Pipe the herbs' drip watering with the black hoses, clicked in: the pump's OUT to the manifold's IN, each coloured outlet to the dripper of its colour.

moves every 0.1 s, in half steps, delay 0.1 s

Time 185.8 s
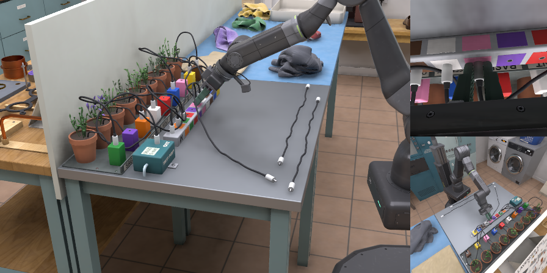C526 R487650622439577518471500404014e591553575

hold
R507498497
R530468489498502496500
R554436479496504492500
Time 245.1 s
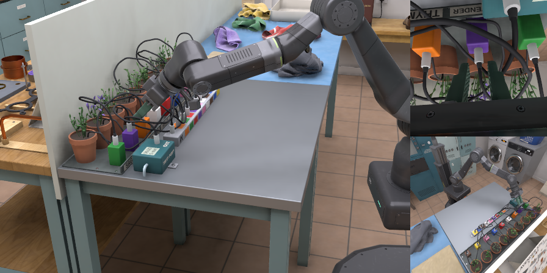C526 R453630556435573520471500404023e581559546

R574436478
R575434479498500499508
R576434477
R576434477501500498507
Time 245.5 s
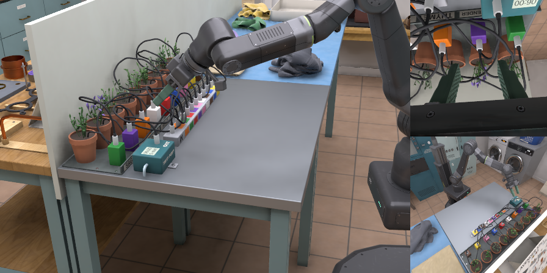C526 R469616551435573520471499404048e598548547

R576434477
R558448482
R529474493
hold
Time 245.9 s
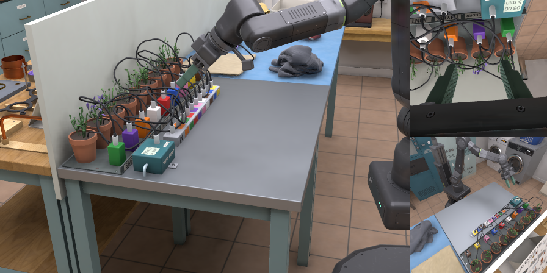C526 R483604546435573520470500404055e610543548

hold
hold
hold
hold
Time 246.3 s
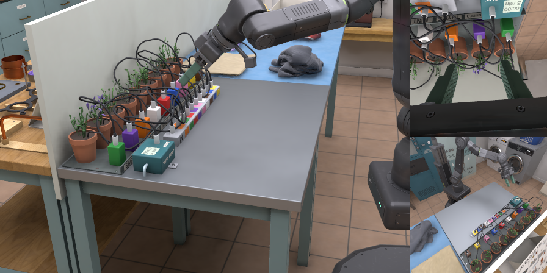C526 R483604547436574520470500404055e610543548

hold
hold
hold
hold
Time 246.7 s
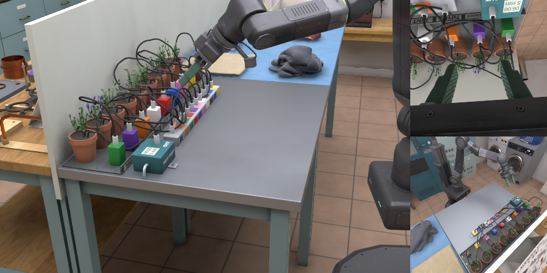C526 R483604547436574520470500404055e610543548

hold
hold
hold
hold
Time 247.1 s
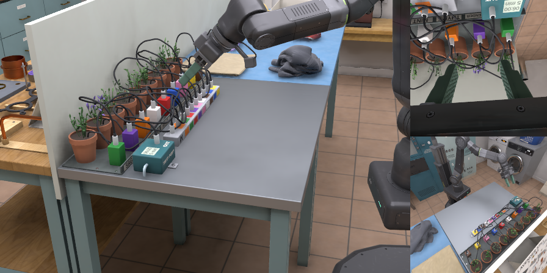C526 R483604547436574520470500404055e610543548

done
